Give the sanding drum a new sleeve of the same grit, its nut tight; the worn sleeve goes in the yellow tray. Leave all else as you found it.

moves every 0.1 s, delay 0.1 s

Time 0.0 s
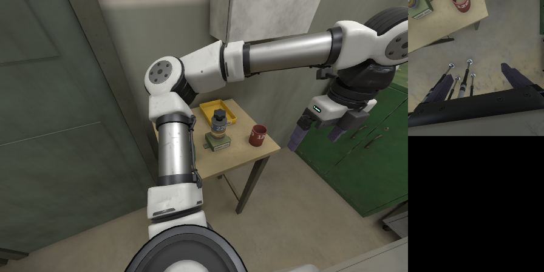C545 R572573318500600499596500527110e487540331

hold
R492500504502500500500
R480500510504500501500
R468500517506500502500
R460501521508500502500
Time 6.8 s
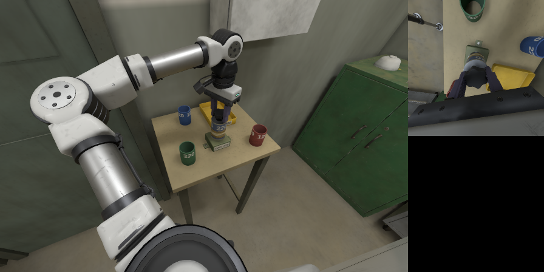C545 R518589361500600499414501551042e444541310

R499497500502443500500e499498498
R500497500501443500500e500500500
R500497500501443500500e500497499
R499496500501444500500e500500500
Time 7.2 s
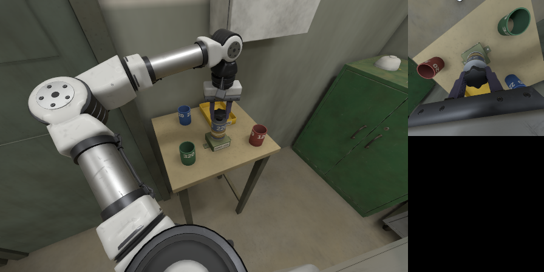C545 R518589362500600499404500471042e444541310

R499496500501444500500e501495498
R499496500501443500500e500499499
R500496500501444500500e500496498
R500496500501448500500e501495498
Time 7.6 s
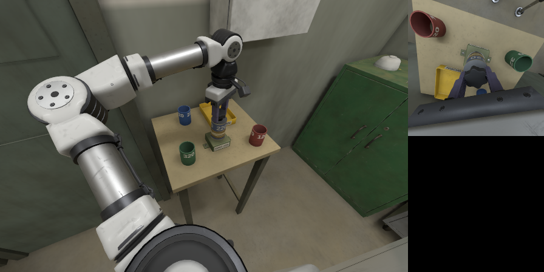C545 R518589361500600499456499410042e444541310

R500496500501455500500e500500500
R500496500501473500500e499503501
R500496500501490500500
hold
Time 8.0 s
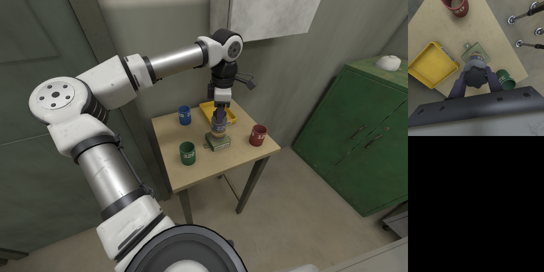C545 R518589361500600499497499400042e444541310

hold
R499496500501500500515
hold
hold
R500498500
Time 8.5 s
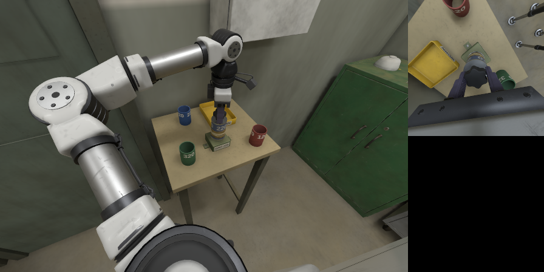C545 R517588362500600500498500400056e444541310

R500501500500503500500
R500501500500519500500
R500501500500536500500
R501501500500548500500
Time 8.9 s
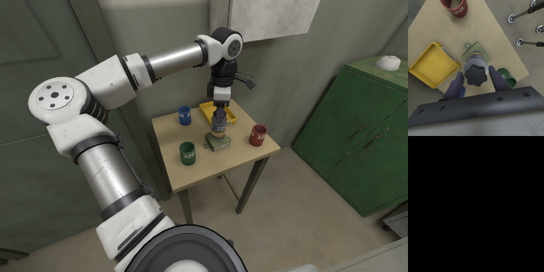C545 R517588362500600500479500402057e444543311

R500501500500554501500
R500500500500556501500
R500500500500557501500e500506503
R500501500500557501500
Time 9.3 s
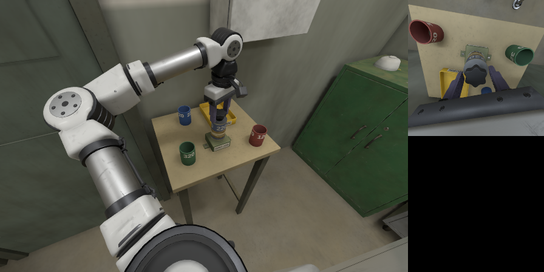C545 R517588362500600500416500445057e444549313

R500500500500556501500e500505502
R500501500500556500500e500499499
R500500500500557500500
R500500499500557501500e499497498
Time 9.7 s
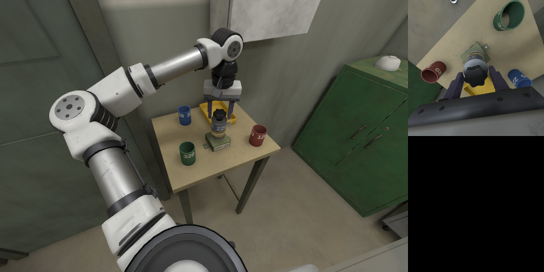C545 R517589362500600500403500525057e443550314

R500500500500557501500
R500500500500556501500e500502501
R500501500499556500500e500498499
R500501500499557500500
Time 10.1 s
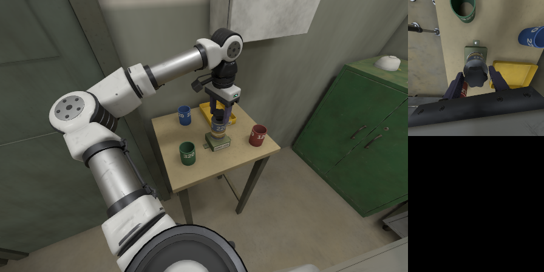C545 R517589362500600500453500588057e444550314

R500500500500557501500e500497499
R500500501500557501500
R500500500500556501500e500497499
R500501500500556500500e500497498
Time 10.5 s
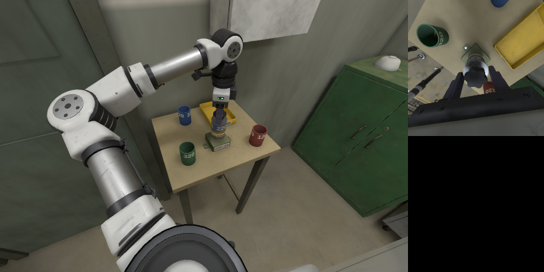C545 R517589362500600500534500594057e444550314

R500500500500557500500
R500500500500557501500e500500500
R500501500500557501500e500499500
R500500500500557501500e500497499
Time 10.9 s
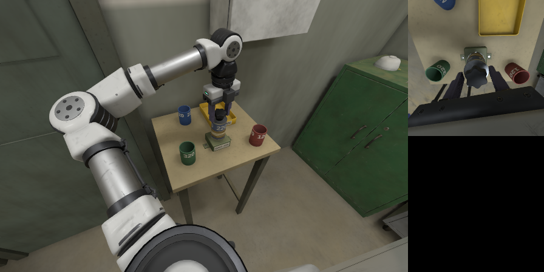C545 R517589362500600501592500539057e443549313

R500500500499556501500e500499500
R500500500500551501500
R500501500500544500500
R500501500500527500500
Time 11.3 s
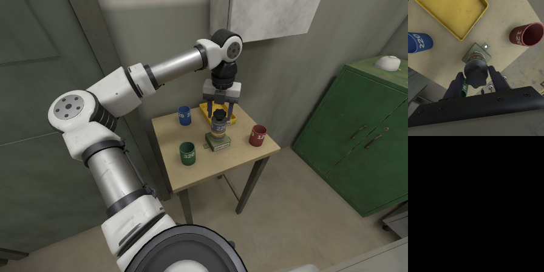C545 R517589362500600500593500463057e443552315

R500500500500510500500
hold
R500500500500500500460
R500500500500500500460
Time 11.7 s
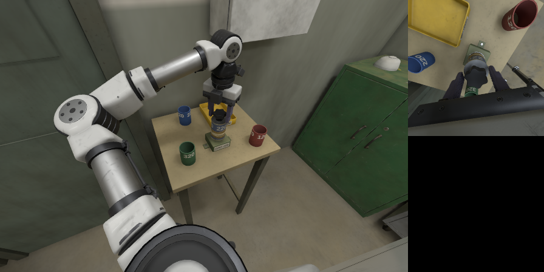C545 R517589362500600500585500448057e443553315

R500500500500500500460
hold
R500500500500500500460
R499500500500500501490
R499500500500497500490
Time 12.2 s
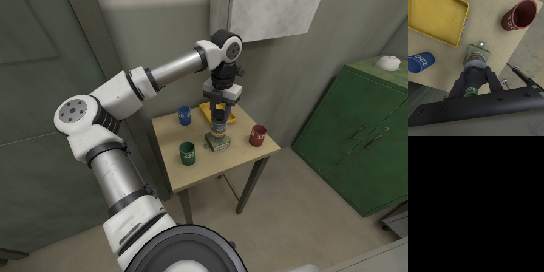C545 R518589362500600500585500448042e443553315

R499500500500481500490
R499500500500464500500
R500500500500452500500
R500499500500446500500e501480492
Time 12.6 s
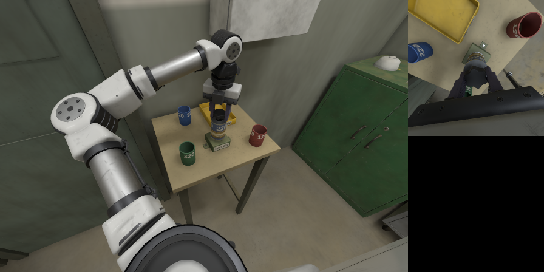C545 R517589362500600500598500480042e443549313

R500499500500443499500
R499499500500443499500
R499499500500443499500e500490495
R500499500500443499500e500496498
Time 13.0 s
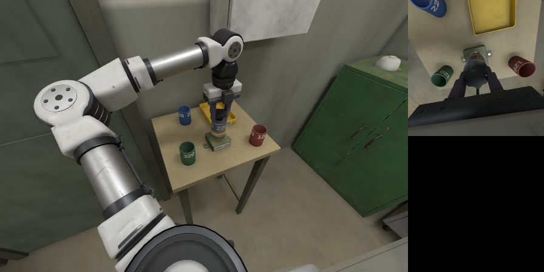C545 R517589362499600500581501558042e444541311

R500499500501443499500e499496497
R500498500501443499500e498501499
R500498500501444499500e498500498
R500498501502444499500e498502499
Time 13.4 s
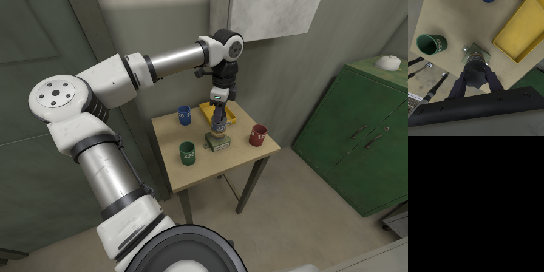C545 R517589362499600499511501599042e445541310

R500498501502443499500
R500498501502443499500e497500498
R499498500502443499500e498499498
R499497500502443499500e497503499
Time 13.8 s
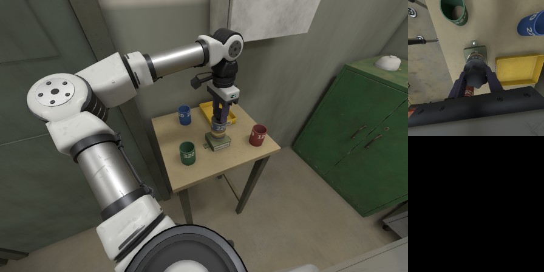C545 R517589362500600499434501575042e445541310

R499497500502443500500e499498498
R500497500502444500500e499501500
R500497500502443500500e500497498
R499497500501443500500e499501500
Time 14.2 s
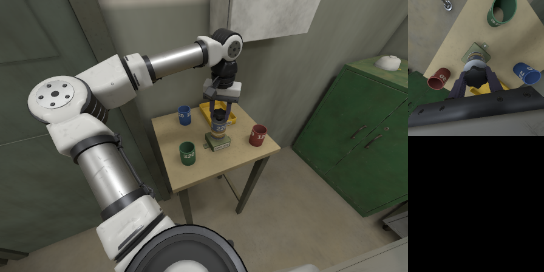C545 R518589362500600499400500503042e444541310

R499497500501443500500e500497498
R499497500501443500500e500498499
R500496500501443500500e500498499
R500496500501444500500e500499500
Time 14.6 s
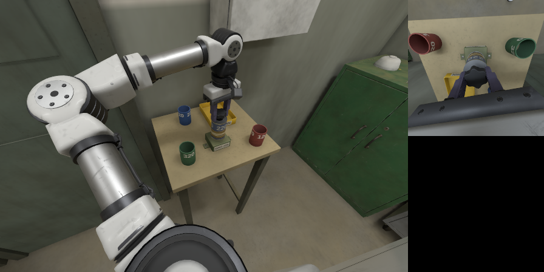C545 R517589362500600499431500427042e444541310

R500496500501448500500e500499500
R500496500501455500500e500495497
R500496500501473500500
R499496500501490500500
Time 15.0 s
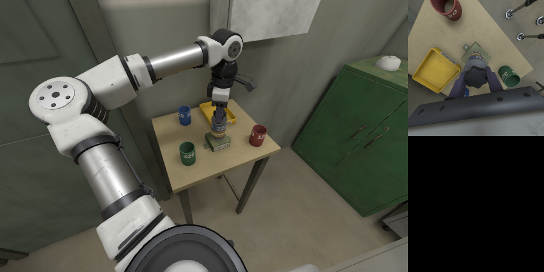C545 R518589362500600499494499400042e445540310

hold
hold
R500496500501500500515
hold
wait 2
